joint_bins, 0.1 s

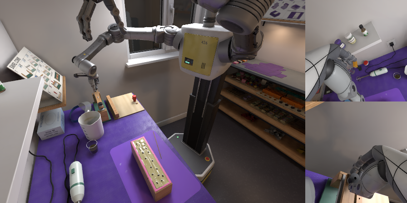R joints 75 68 -94 70 -103 92 -43, 598 -526 147, 1 0 -100, -46 -89 -1, 19, tips 16 32 134, 27 68 136, 6 67 134, -11 46 60. L joints 111 39 -63 89 79 -97 73, 675 -6 606, 0 0 -100, -100 0 0, 104, tips 9 10 133, 25 -112 135, 6 -113 135, -11 -113 131. Torso joints 886. Base. Camera 893 461 687, -54 -61 -58, -74 67 -1

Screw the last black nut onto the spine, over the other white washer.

124 120 133 103 144 141 148 12 128 128 128 128 128 128 128 128 128 128 128 128 128 128 128 128 128 128 128 255 128 128 128 128 128 128 128 128 128 128 128 128 128 128 128 128
